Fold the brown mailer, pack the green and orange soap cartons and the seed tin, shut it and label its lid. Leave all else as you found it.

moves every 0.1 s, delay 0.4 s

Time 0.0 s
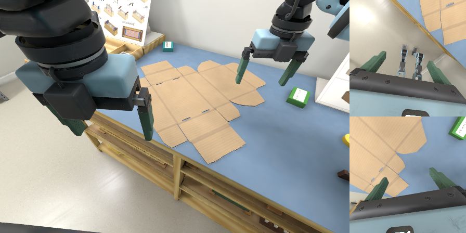C548 R558565340500600500600500493110e606521280 L474554288500600499600500492110e397512291

hold
B500501499
B500505495
B501510490
B502515486
B503519481
B503523477
B503526473
B503530470
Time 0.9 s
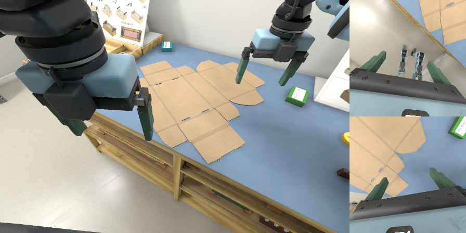C548 R558565340500600500600500493110e605521280 L473554288500600499600500492110e397512291

B504533468
B505535466
B505536464
B505536463
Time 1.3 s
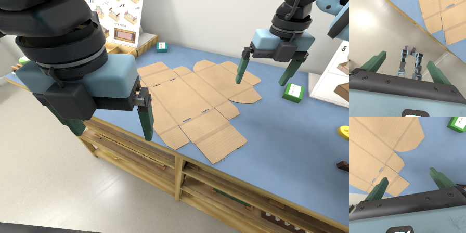C548 R558565340500600500600500493110e605521279 L474554288500600499600500491110e396512292

B505537463
B505537463
B505536464
B505534465
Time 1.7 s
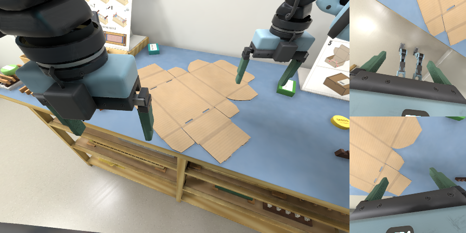C548 R558565340500600500600500493110e606521280 L474554288500600499600500491110e397512291

B504532468
B503529471
B503526474
B503523477
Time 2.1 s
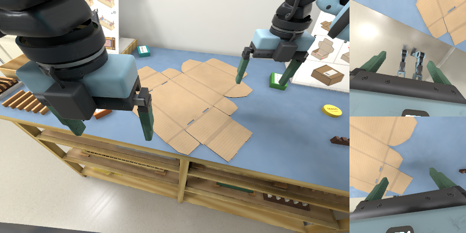C548 R558565340500600500600500493110e605521279 L474554288500600499600500491110e397512293

B502518482
B502514486
B501509491
B500504496
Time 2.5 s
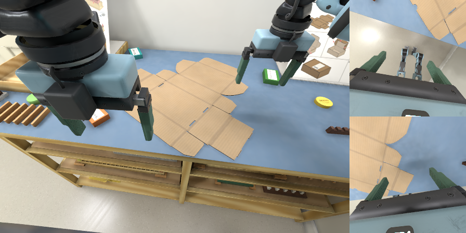C548 R558565340500600500600500493110e606521279 L474554288500600499600500491110e397512292

hold
hold
hold
hold
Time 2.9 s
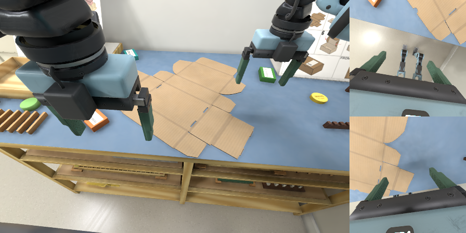C548 R558565340500600500600500493110e606521280 L474554288500600499600500491110e398512291

hold
B500497500
B500491500
B500483501
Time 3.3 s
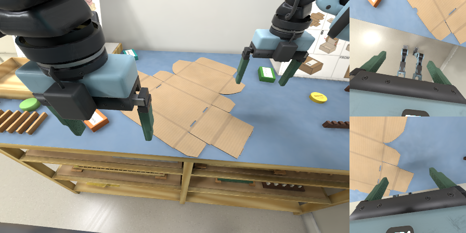C548 R558565340500600500600500493110e606521280 L474554288500600499600500491110e397512291

B501476501
B501471501
B501469501
B500469501
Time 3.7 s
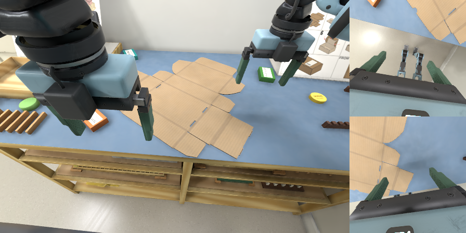C548 R558565340501600500600499493110e608521280 L474554288500600499600500491110e399512291

B500470501
B500474501
B501481501
B501489500
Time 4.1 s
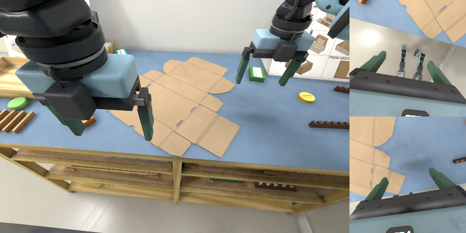C548 R558565340500600500600500493110e607521280 L474554288500600499600500491110e399512291

hold
hold
hold
hold
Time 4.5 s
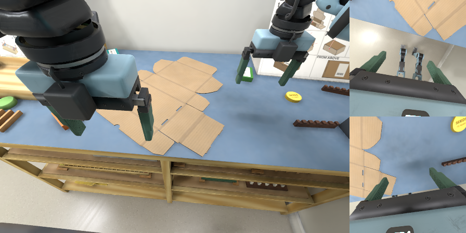C548 R558566340500600500600500493110e606521280 L473554288500600499600500492110e397512291

hold
hold
hold
R479500500500503508491 L494503513500508500492
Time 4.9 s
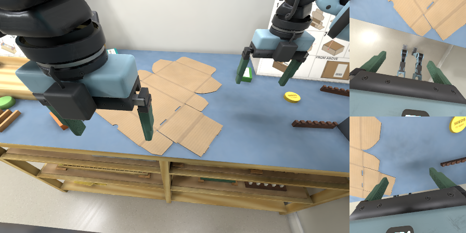C548 R558565340500600500600500493110e606521280 L474554288500600499600500491110e397512291

R458499500500506516482 L489506527500517500478
R444497499498507521500 L483510540500525500500
R439493498497509524489 L480512548500530500479
R435488496495511526500e492511507 L478513552500532500500
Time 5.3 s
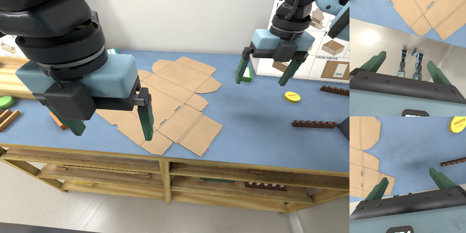C548 R557565340499600500600501492110e606522280 L473554288500600499599500490110e397514291

R433482494492513528491e492512507 L478512552501533501486
R431476493489515530500e490513508 L478512552501533501500e497512501
R431470493486516531491 L478512552501533500486
R433462494482518531500 L479512552501533500500
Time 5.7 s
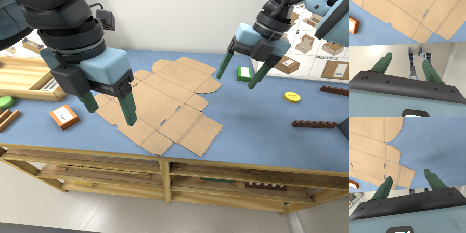C548 R533563339467595499593532480082e602527284 L466559306500600499588499453074e392524292

R437458496477519532491 L479513551501533500486
R443454499473520532500 L479512552501533500500
R449451503470521532491e486511507 L479512553501533500486e513503509
R457451509466522531500e487507506 L480512552501533500500
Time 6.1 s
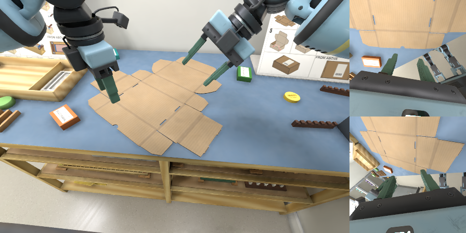C548 R503552336430571496564560452064e596533288 L457564329500600499556499417046e392529293

R465454515463521530490e489504504 L480511551501533500488
R474462519462520527500e489500504 L481510548501531500500
R482470522463518524500e491494503 L483510545502528500500
R487477525461518523491 L489515538502523501495
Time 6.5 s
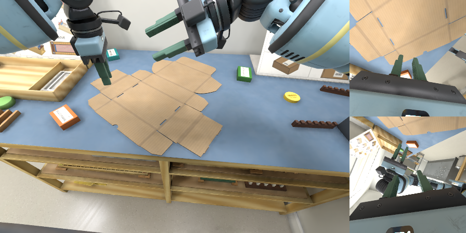C548 R482535335407536498523555419046e592537290 L449569348500600499516499401019e395532295

R491484530457520523500 L500526530501516501500
R496494533452521523491 L508530521501510500500
R500507533450521522500 L511528512
R504519530451522520491 L508518506
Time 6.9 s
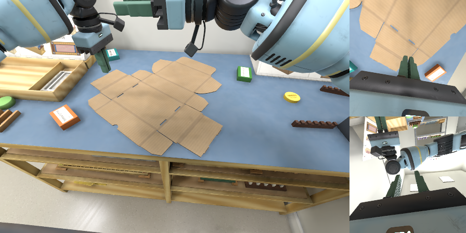C548 R469517344402499520480495402030e586534292 L439575370501600499467499406000e410533302

R507530525452522517500 L504508502
R510537519454522514492
R511542511457521512500
R512543504460519509500
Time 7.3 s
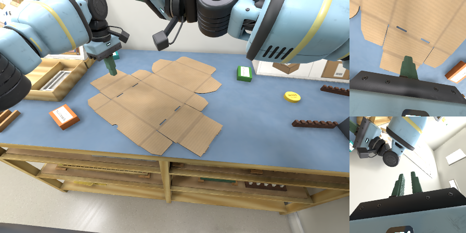C548 R467515356413494548468433433018e582522290 L442585378501600499455500411000e419537304

R512538499467516506500
R511531495473514504500
R511529493477513502500
R511527493478512502500
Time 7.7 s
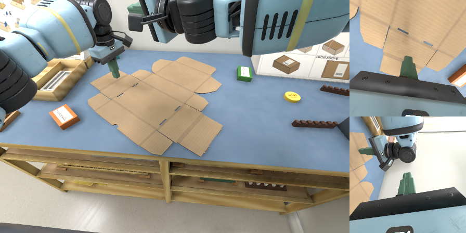C548 R472533365434522572478403510000e571502285 L443588378500600500455500411000e420538305

R512524492480512502500e477481486
R513521490482512501500e492493495
R514523488482511500500e507506505 L501500500
R514523488482511500500e516515512
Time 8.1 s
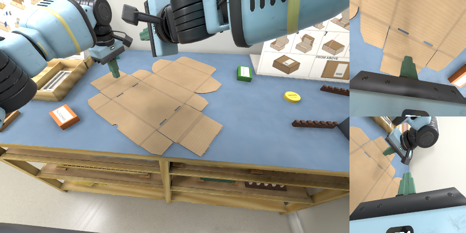C548 R477547363448548571489414550000e561491278 L443588378500600500455500411000e420538305

R517526483478514499500e522521515
R523532473472518498500e523527517
R527533464468520496500e517522513
R527528459469520494500
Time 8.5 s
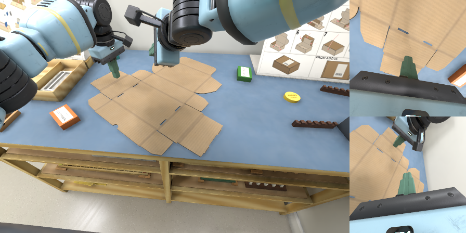C548 R483555359457563565500428570000e560490278 L443588378500600500455500411000e420538305

R524521458472518492500
R523517459474516491500
R521510463477514491500e498500500
R520506466480512491500e497498499
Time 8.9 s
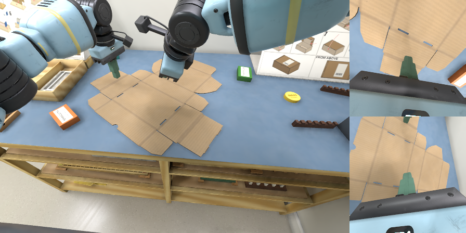C548 R492568348474586544518459590000e569499284 L443588378500600500455500411000e420538304

R515511479486508493500
R508523499494504496500
R503530512
R502527513
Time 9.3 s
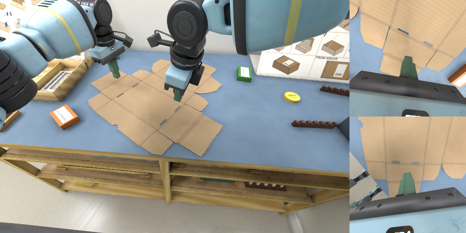C548 R503576329495599509540494592000e569500284 L443588378500600500455500411000e420538305

R501517509500500500500e495509505
hold
R500501501
hold
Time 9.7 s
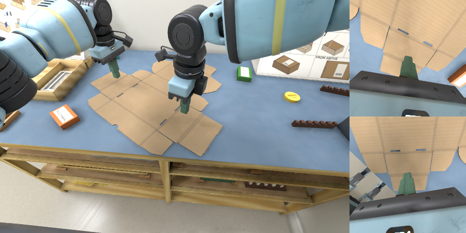C548 R506585328500600500545500590000e568507288 L443588378500600500455500411000e420538304

hold
R501505500 L501507501
R502515501 L503518502
R502521501 L503525502
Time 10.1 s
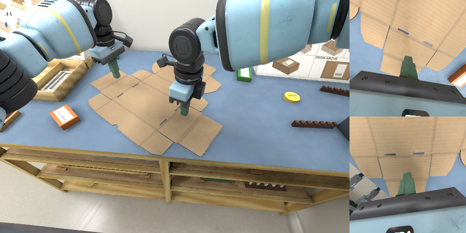C548 R507588330500600500545500590000e567508289 L443588378500600500455500411000e420538305

R501521501 L502523502
R500515500 L500516501
R500509500 L500509500
R502505498 L500506496
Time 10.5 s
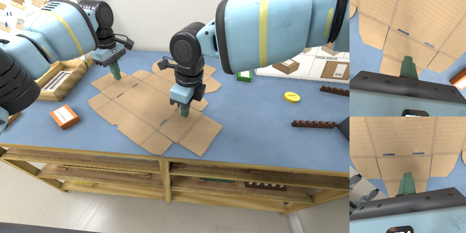C548 R507591330500600500545500590000e567509289 L443591379501600500455500410000e421540305

R507504495500498500500 L502504490499498501500
R515503491499496500500 L505504479499496501500
R523503488499495499500 L509503468499494500500
R529502487500493499500 L512503460499493500500
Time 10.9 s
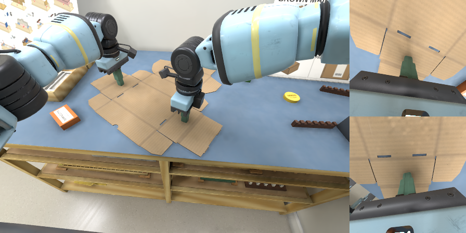C548 R507597331500600500544500590000e567513291 L444598379500600501455501410000e420544305

R534501487500491500500 L515502454499492500500
R537501489499491500500 L518502453499491500500
R538501493500490500500 L520503455499490500500
R537501498500490499500 L521503458499490500500
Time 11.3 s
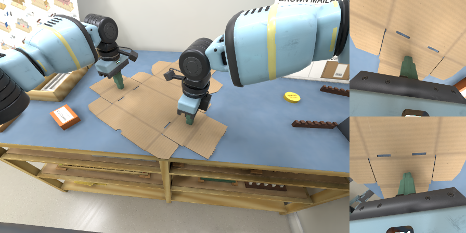C548 R514597327500600500539500592000e576510288 L447597369500600501462500408000e407545301

R535501502500490499500 L522503461499490500500
R532501505500491500500 L523502466499490499500
R530502508500492500500 L522502471499491500500
R525502509500493500500 L519502478499493500500
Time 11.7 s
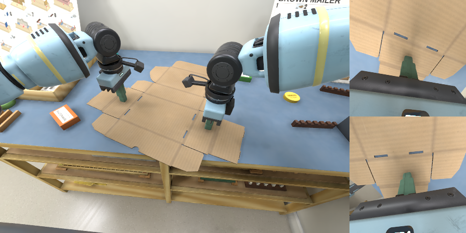C548 R528597323500600500527500596000e588510285 L453597352500600501473501404000e399547298

R519501508500494499500 L516501485499495500500
R512501506 L511501491500497500500
R505502503500499500500
L501502499
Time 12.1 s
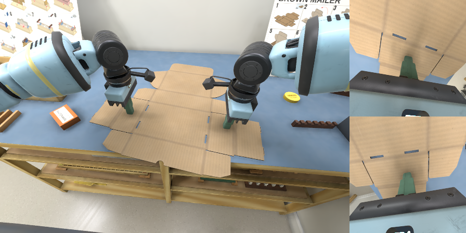C548 R543597325500600500512500599000e600514281 L464597337500600500488500401000e398549297

R500502501
hold
hold
R497489501500500501500 L501488497
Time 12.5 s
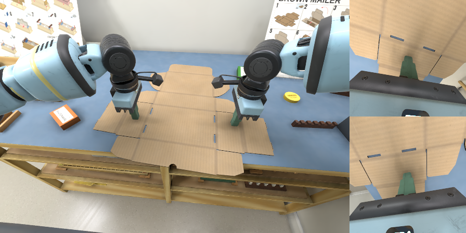C548 R547597327500600500508500600000e602514280 L467597333500600501492500400000e399549297

R492479503501501503519 L503477491501501500500
R474480508502503510500e496497501 L508480474505502499500
R456490513502504517537e492508508 L511492456507502499500
R447498516502504520500e490515512 L513497448509503499500
R449502517503504519512e490517512 L515498447509503499500
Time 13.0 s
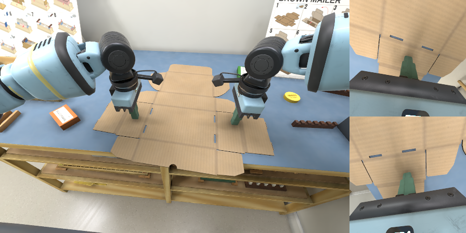C548 R545592327498600500508500600000e602513279 L468592331500600501491501400000e398547297

R466513511502503514500e493518510 L517500447509503499500
R484523505501502507500 L519503448509503499500
R495523502501501503500 L525508453510502498500
R498516501 L530515459510501498500e543494517
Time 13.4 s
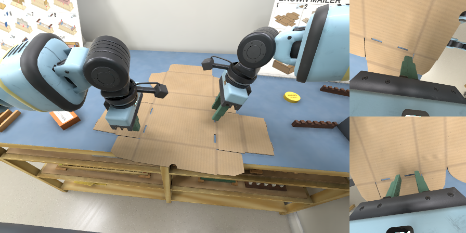C548 R528590333475597503513500599040e599516282 L472590313502599512488512401000e396547296

R500514500 L526526472511500498500e542496515
L518533487513500498500e536503510
L510527506513500498500e522501505
L506515519513500498500e508496503
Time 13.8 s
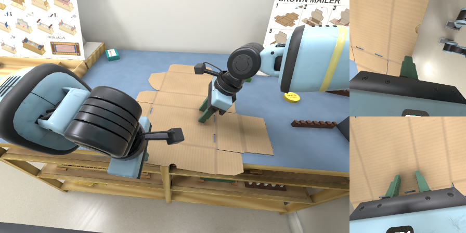C548 R521596335466594506516499599040e597523286 L483593290505596529485529405000e409547302

L502506517508500498500
hold
hold
hold
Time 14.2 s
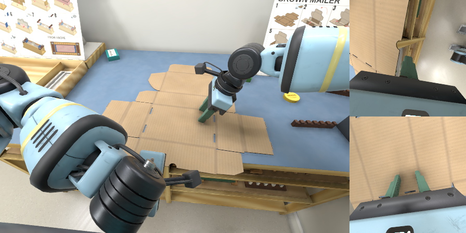C548 R521596335465594506516500599040e598523286 L489603289507589545486545412000e419547305

hold
L500501502
L500501503
L500501503
hold
L500501502
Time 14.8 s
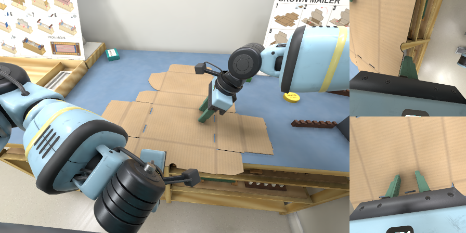C548 R521596335465594506516500599040e598523286 L489604292508587549487550414000e419546305

hold
L500499502
L500492502
L500484504
L501480507498500500500
L502478510496500501500
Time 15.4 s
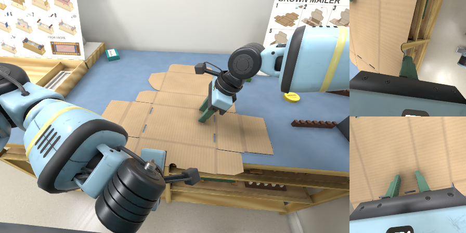C548 R521596335465594506516500599040e598523286 L489604292508587549487550414000e418546305

L503477515493500501500
L504476519490500501500
L504478522487500501500
L505481524485500502500
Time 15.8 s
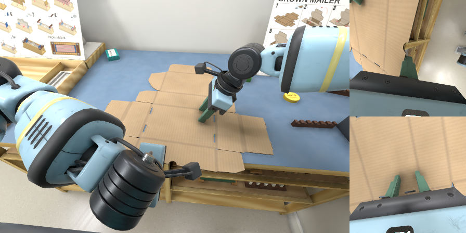C548 R521596335465594506516500599040e598523286 L489597293508588547486547413000e417541305

L505487528486500502500
L505493530488500501500
L505501531490500501500
L505507531491499502500
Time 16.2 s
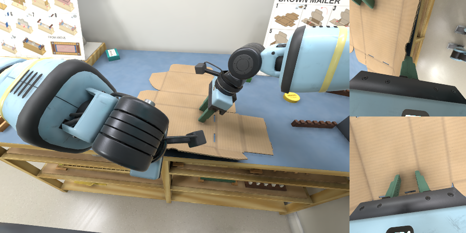C548 R521596336465594506516499599039e598523286 L490587300505595532485532406000e412536303

L504514529492499502500e509507503
L503519524493500501500e507508502
L501518517495500501500
L501515511497500501500
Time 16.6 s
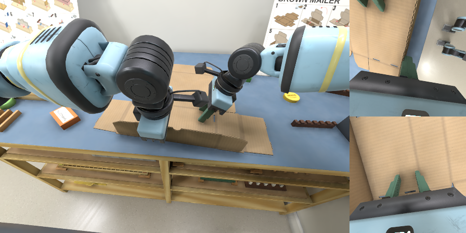C548 R521596336465594506516500599039e598523286 L492585311503599515484515402000e414537304

L500512508
L499509505499500500500
L498501498
L497492490
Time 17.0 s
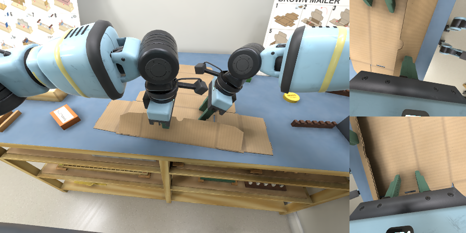C548 R521596336465594506516499599039e598523286 L493589319501600506484506401000e416540305

L496488478
L495489470
L494497467502500500500
L493505469504500499513e491497497
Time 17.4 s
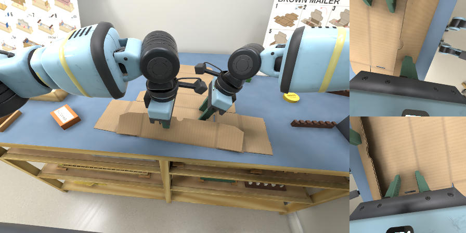C548 R521596335465594506516500599039e597523286 L493588318502600505484505401000e415539304

L484511480505500495500
L473512493506501491528
L464513499507502489500
L459513501506502490518
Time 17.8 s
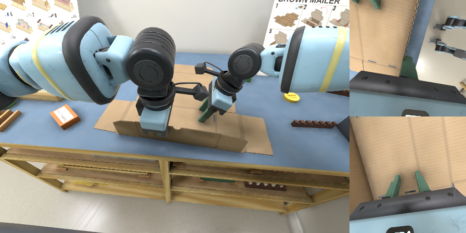C548 R521596335465594506516500599039e598523286 L491585306501600506484506401000e413538304

L455513502503501493500
L455512503499500496513
L461509502
L470505501497499500500
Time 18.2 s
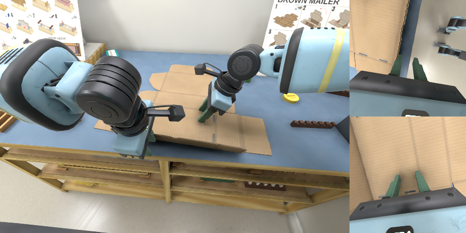C548 R520597336465593506516499599039e597524286 L479589300515597518484520403034e390543294

L484502501
hold
hold
hold
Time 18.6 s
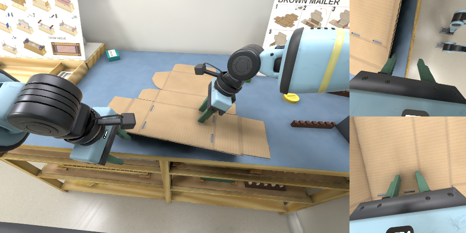C548 R521597336465593506516500599040e598523286 L462593300521596518484522404055e373545279

L495497522504504499500
L492494540508507499500
L499493538506505499500e502496503
L510494528
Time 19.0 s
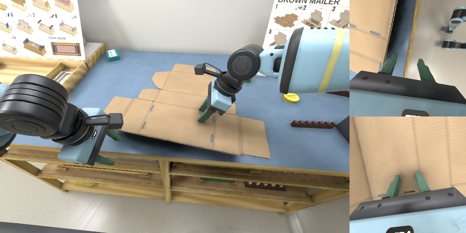C548 R520597336465593506516500599040e597523286 L460593300521596517485521403055e372545278

L518494522
L523493518
L526495511501500500500
L528497506
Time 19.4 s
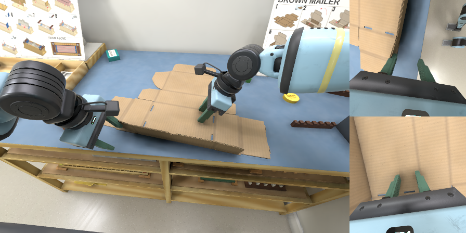C548 R521596335465593506516500599040e598523286 L459589312524594523479528406054e373543279

L525499502
L522500498500500500487
L521501497
L520501496500500500482e516497511
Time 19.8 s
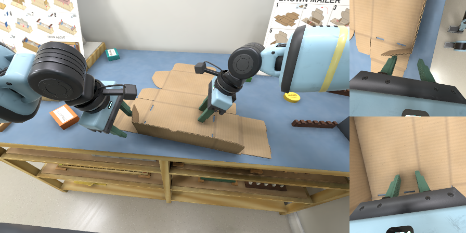C548 R520596335465593506516500599040e598523285 L469587318523594524479529407055e382543288

L516502495e512497508
L512502494500500499489
L506503493
L502503495
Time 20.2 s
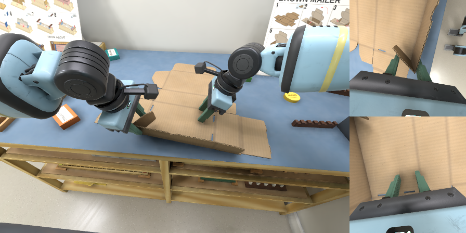C548 R520596335465593506516500599040e598523285 L478587317523594524479529407035e390542293

hold
L501501500500500500511
L509500502
L518500502
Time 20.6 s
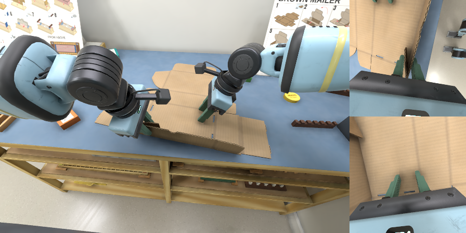C548 R520596335465593506516500599040e598523285 L482587314523594524479529407019e392542295

L526500499
L526500496499501498494
L509503495496505487500
L490504496494508476492
